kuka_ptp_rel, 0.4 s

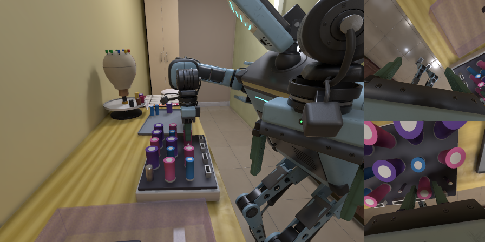R joints 136 32 -94 115 -79 88 -86, 442 -104 101, 0 0 -100, -21 -98 0, 40. L joints 19 126 31 119 126 -84 69, 404 331 220, 0 0 -100, 47 -88 0, 110. Torso joints 314. Base. Camera 619 498 414, -23 -90 -38, -97 26 -2

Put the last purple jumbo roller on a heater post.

R: PTP_REL {A1 2.51, A2 -0.05, A3 2.39, A4 -1.25, A5 3.34, A6 2.73, A7 -0.71}
L: PTP_REL {A1 -0.25, A2 -0.50, A3 1.08, A4 -0.20, A5 -0.15, A6 -0.91, A7 0.32}
SET_torso({t1 -2.7})
